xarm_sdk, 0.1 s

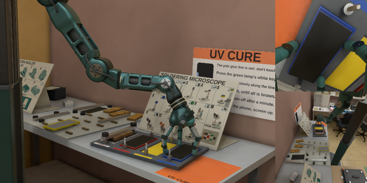R 558 -195 34, 0 1 -100, -74 67 1, 101, tips 0 -59 152, 51 29 153, -51 29 152. Base. Camera 237 -1385 467, 13 98 -18, 99 -13 2
arm.set_servo_cartesian([557.8, -195.3, 34.0, 179.5, 0.2, -132.2])
arm.set_gripper_position(582)
arm.move_thumb(0.0, -58.9, 152.4)
arm.move_index(51.0, 29.5, 152.6)
arm.move_middle(-50.9, 29.4, 152.4)
base.move(0.0, 0.0, 0.0)

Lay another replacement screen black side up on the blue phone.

arm.set_servo_cartesian([563.0, -191.5, 35.0, 179.7, 0.3, -132.3])
arm.set_gripper_position(578)
arm.move_thumb(0.0, -58.6, 152.4)
arm.move_index(50.8, 29.7, 152.7)
arm.move_middle(-50.5, 29.0, 152.4)
